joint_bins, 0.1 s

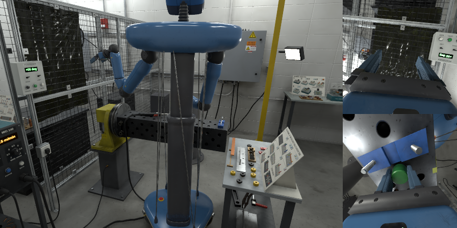R joints -30 8 92 0 -100 -35, 435 -13 176, 0 0 -100, -90 43 0, 40. L joints 60 35 135 1 -105 0, 347 677 669, 46 78 -42, -86 50 0, 94. Torso joints 769. Base. Camera -1322 13 791, 95 4 -31, 4 -100 1

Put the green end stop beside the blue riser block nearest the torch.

128 128 126 128 130 128 80 128 128 128 128 128 128 255 128 128 128 128
